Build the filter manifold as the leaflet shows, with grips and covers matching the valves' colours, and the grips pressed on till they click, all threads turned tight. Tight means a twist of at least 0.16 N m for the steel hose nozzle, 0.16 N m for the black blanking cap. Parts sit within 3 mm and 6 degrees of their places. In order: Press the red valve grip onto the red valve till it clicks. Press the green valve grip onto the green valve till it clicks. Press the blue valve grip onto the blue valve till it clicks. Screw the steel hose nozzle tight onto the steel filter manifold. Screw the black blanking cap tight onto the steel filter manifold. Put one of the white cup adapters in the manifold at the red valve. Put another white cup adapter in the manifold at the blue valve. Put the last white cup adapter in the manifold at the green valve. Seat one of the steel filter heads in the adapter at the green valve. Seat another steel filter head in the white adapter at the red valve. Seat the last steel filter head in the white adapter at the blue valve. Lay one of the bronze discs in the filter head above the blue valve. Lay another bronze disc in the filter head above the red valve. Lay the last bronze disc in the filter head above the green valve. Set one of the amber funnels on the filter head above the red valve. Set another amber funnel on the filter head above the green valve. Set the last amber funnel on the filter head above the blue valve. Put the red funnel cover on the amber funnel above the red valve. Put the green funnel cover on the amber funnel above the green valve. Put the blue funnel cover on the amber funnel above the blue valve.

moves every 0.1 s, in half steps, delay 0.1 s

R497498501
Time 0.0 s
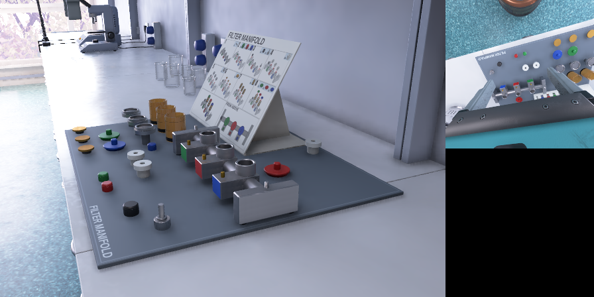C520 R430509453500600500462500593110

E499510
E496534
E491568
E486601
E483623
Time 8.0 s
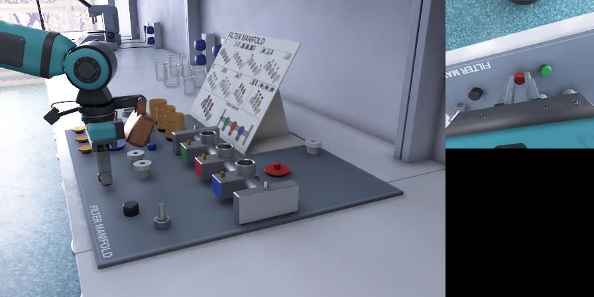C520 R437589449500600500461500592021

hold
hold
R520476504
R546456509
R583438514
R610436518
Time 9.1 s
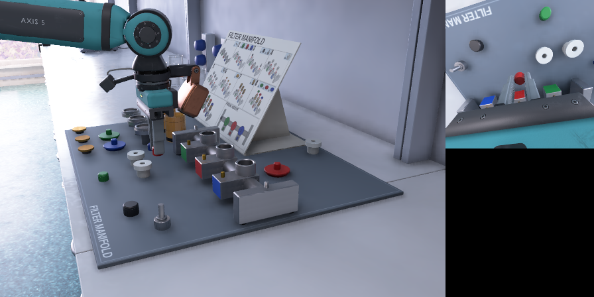C520 R470574454499600500461500592021

R626488521
R589506516
R553520509
R522518505
hold
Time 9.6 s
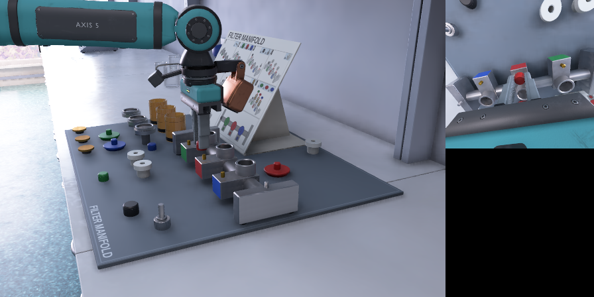C520 R487575457500600500461500592021

hold
hold
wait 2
R498500499
R498504499
R498508499
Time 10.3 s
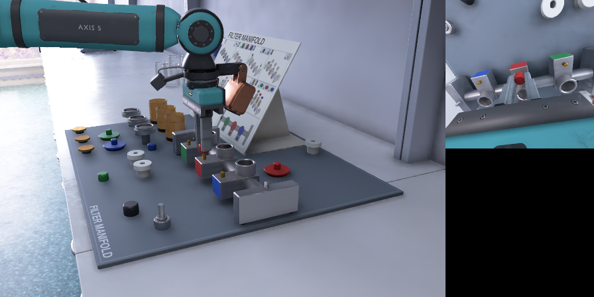C520 R488576457500600500461500592021

R497508501
R497510501
R497510501
R497512501
R497514501
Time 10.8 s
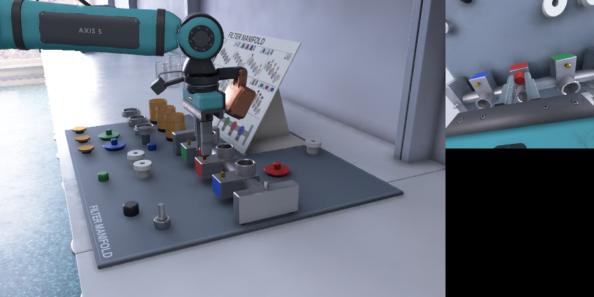C520 R488578457500600500461500592021

R497514501
R497512501
R497514501
R497518501
R497522501
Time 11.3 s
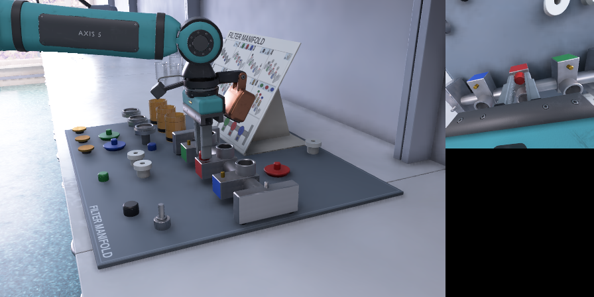C520 R488580457501600500461500592021

R497524501
hold
hold
hold
R498514499
R498508499
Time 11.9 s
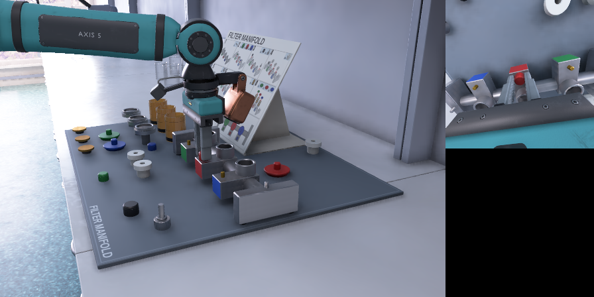C520 R487580457500600500461500592021

R498502499
R497498501
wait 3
R497498501500500500510
hold
hold
R498496499
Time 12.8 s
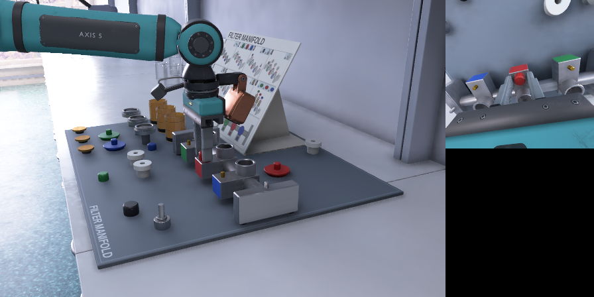C520 R488580457500600500461500592031

R497484501
R496464500
R481448503
R455442505
R423454508500500500505
R391474510
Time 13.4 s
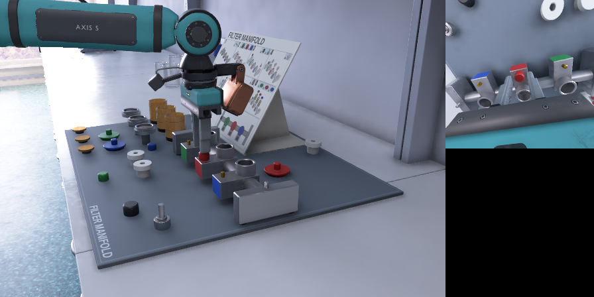C520 R484574457500600500461500592031

R371494512
R360510512
R357522513
R360530512
R360538512
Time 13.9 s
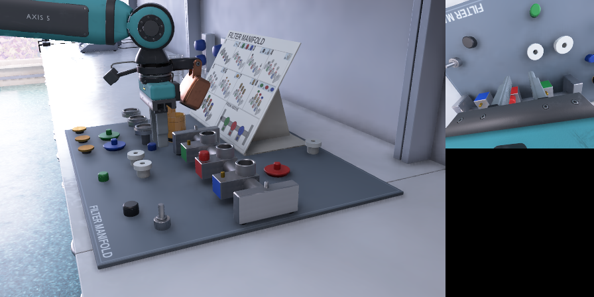C520 R459574459500600500461500592036

R365546512
R376552510
R398556509
R428548506
R457532503
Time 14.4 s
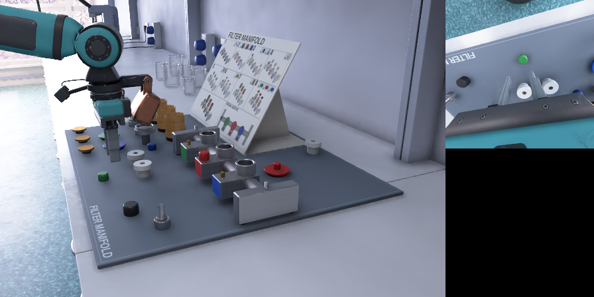C520 R434585461500600500461500592036

hold
hold
hold
hold
R498510499
R496524498
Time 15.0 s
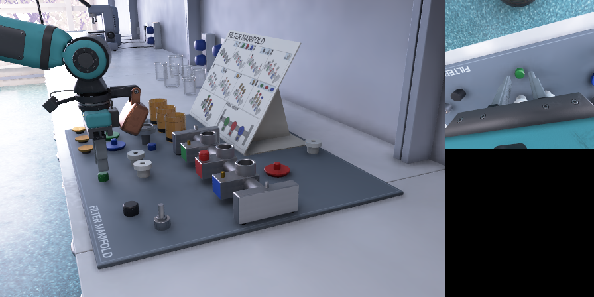C520 R432587462500600500461500592036

R498534499
R498532499
R497522501
hold
hold
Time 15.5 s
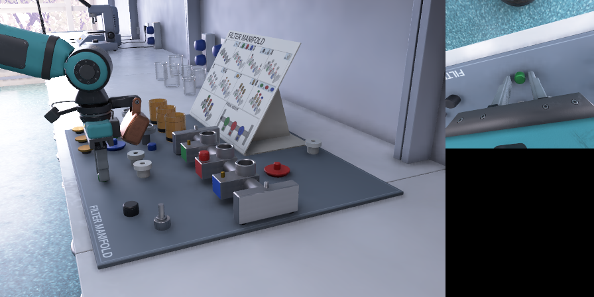C520 R432593462500600500461500592036

hold
R498498499501498498464
hold
hold
R498496499500500500500
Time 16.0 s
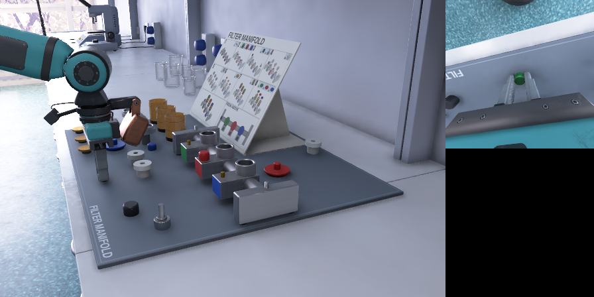C520 R432593462500600500460500592021

R498494499
R498482499
R498470499
R497470501
hold
R497490501
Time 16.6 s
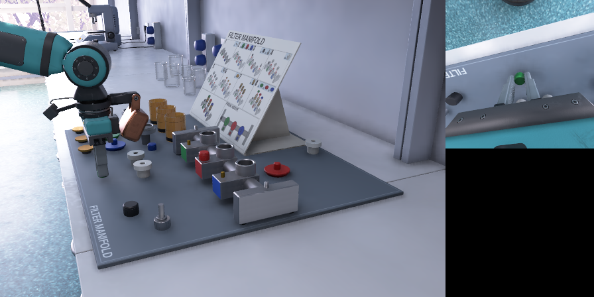C520 R432589461500600500460500592021

hold
hold
hold
R518476508
R543456516
R576440531
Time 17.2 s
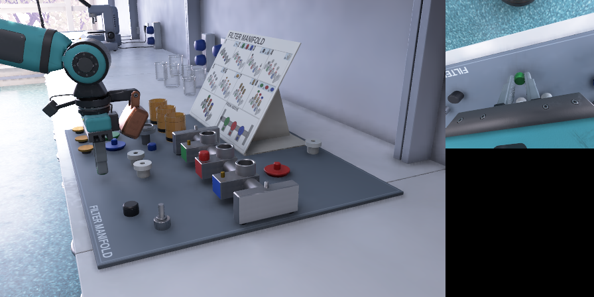C520 R433588462500600500460500592021

R600438541
R618442549
R627446553
R631454555
R632462553
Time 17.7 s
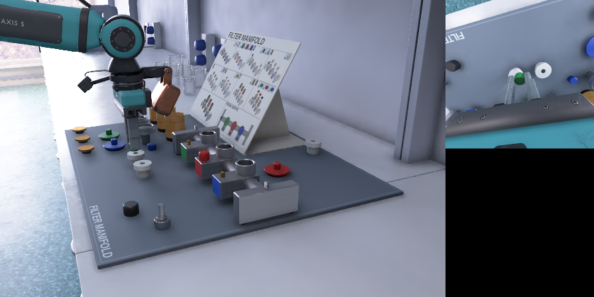C520 R456576471500600500460500592021

R626474552
R613488547
R581506535
R548520521
R518518508
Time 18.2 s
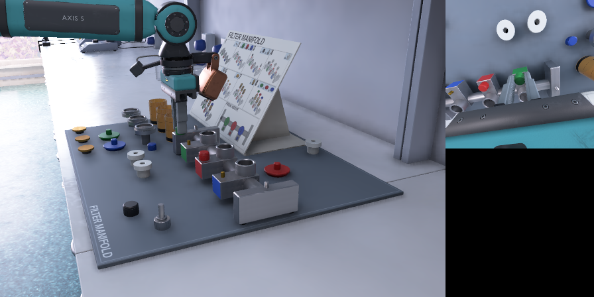C520 R476574479500600500460500592021

R506510502
hold
hold
hold
hold
R497498501
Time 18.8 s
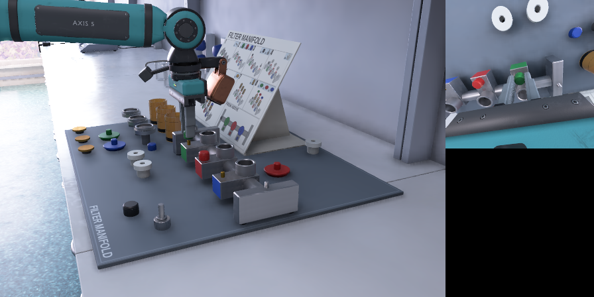C520 R478576480500600500460500592021

R497502501
R497506501
R498508499
R498510499
R498510499
R498512499
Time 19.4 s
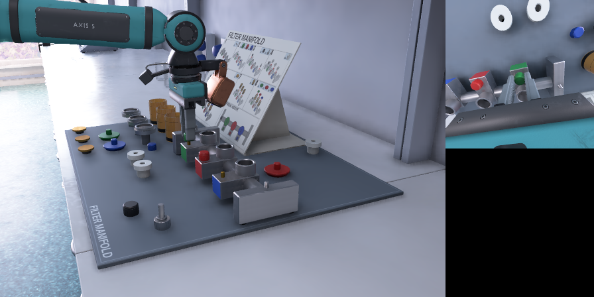C520 R478578480500600500460500592021

R497512501
R497512501
R497512501
R498512499
R498516499
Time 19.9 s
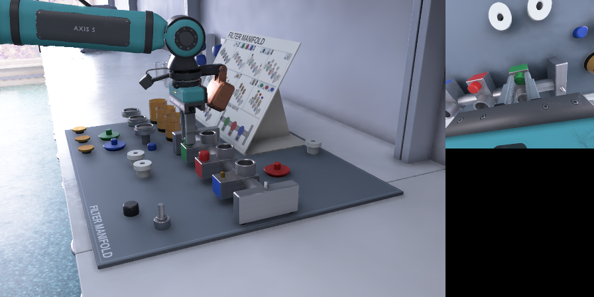C520 R478580480500600500460500592021

R498520499
R498524499
R498526499
hold
hold
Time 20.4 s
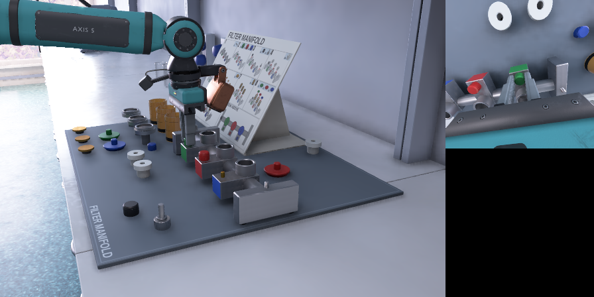C520 R478581480501600500460500592021

R499516502
R499510502
R499504502
R497500501
R498498499
R498496499
hold
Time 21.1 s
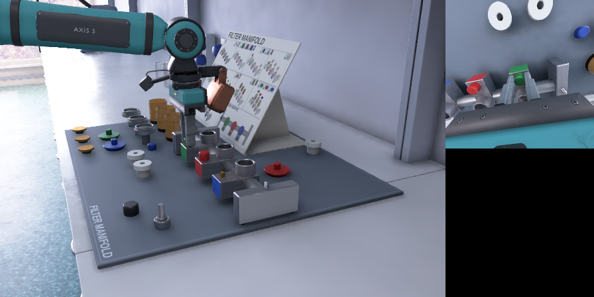C520 R478581480500600500460500592021

hold
R497496501500500500510
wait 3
R498494499
R497476501500502500500
R497456503500504500500
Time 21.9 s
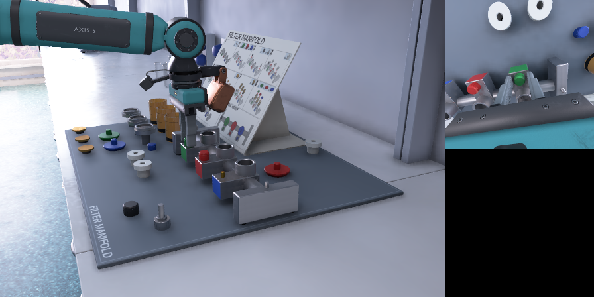C520 R478580480500600500460500592031

R492446508500512500500
R486450513500524500505
R478464521500536500500
R473474526500544500500
R470482528500548500500
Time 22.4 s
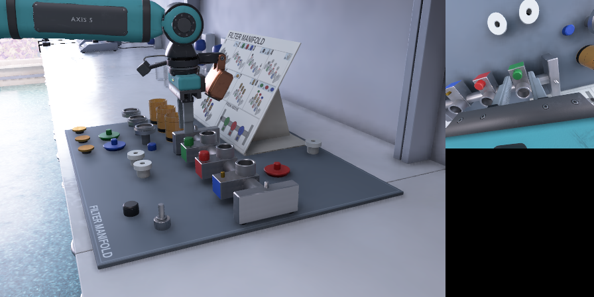C520 R476572482500600500473500596036

R470488530500550500500
R470494531500550500500
R471496531500550500500
R471500529500550500500
R471500529500550500500
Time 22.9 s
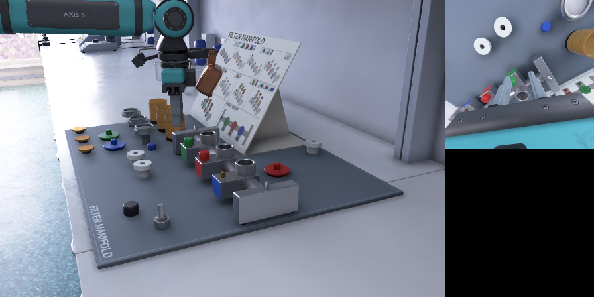C520 R470571488500600500510500599036

R471502529500550500500
R471504529500550500500
R470508530500550500500
R470510531500550500500
R469510531500550500500
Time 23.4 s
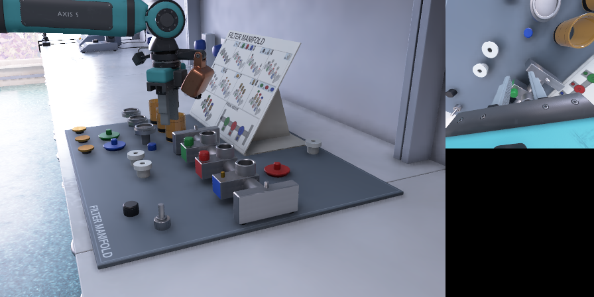C520 R465572494500600500540500592036

R470510530500550500500
R470512528500550500500
R471514529500550500500
R470516530500550500500
R470518529500550500500
